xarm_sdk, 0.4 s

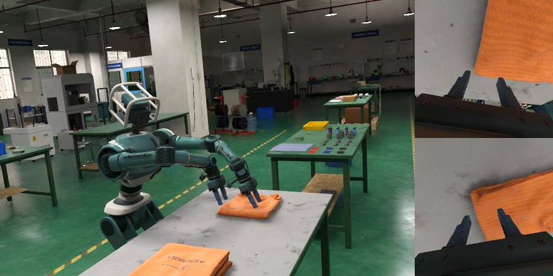R 472 68 881, 24 8 -97, -1 100 8, 55. L 656 65 883, 38 11 -92, -4 99 11, 55. Base. Camera 1299 -1587 1512, -46 87 -16, 89 46 -9
right.set_servo_cartesian([471.5, 67.9, 881.4, 175.0, 14.1, 179.1])
right.set_gripper_position(425)
left.set_servo_cartesian([655.7, 64.9, 883.0, 173.5, 22.2, 179.6])
left.set_gripper_position(423)
base.move(0.0, 0.0, 0.0)

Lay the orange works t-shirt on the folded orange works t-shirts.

right.set_servo_cartesian([471.6, 67.7, 877.3, 174.3, 13.9, 179.0])
right.set_gripper_position(364)
left.set_servo_cartesian([656.4, 65.7, 879.2, 173.2, 21.8, 179.4])
left.set_gripper_position(361)
base.move(0.0, 0.2, 0.0)
